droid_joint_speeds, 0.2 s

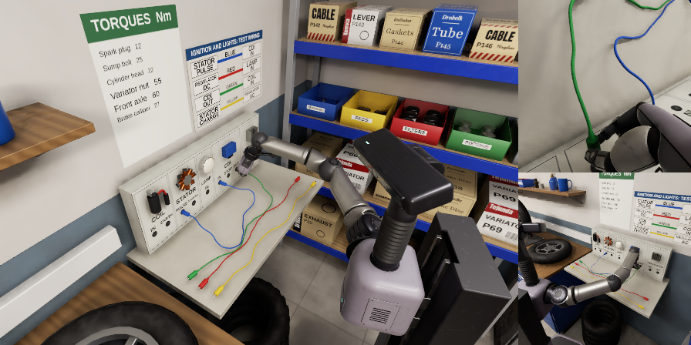R joints 118 65 69 60 -81 -72 -99, 566 -495 75, 39 -62 -68, 25 78 -57, 3, tips 14 28 104, 13 49 105, 6 38 53, -8 35 47. Torso joints 659. Base. Camera 234 553 810, 20 -80 -56, -97 -25 1

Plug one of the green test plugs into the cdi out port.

[-0.03, -0.06, 0.00, -0.11, 0.03, 0.01, -0.05, 1.00, 0.000, 0.000, 0.000, 0.000, 0.000, 0.000, 0.000, 0.000, 0.000, 0.000, 0.000, 0.000, 0.000, 0.000, 0.000, 0.00]
